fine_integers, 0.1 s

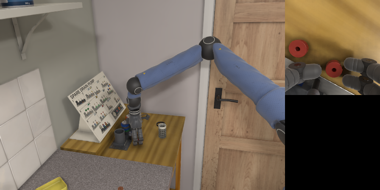R 611 -763 9, 0 0 -100, -7 100 0, 34, tips 0 -29 159, 15 28 160, -15 28 160. Base. Camera 701 365 795, -11 -91 -40, -99 14 -4
61067,-76337,927,-1146,31371,35,3448,0,-2942,15892,1517,2758,16038,-1517,2753,16025,0,0,0

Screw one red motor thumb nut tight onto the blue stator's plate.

60994,-76280,481,-1161,31341,22,3431,0,-2880,15890,1517,2767,16030,-1517,2787,16014,-1,-4,-1
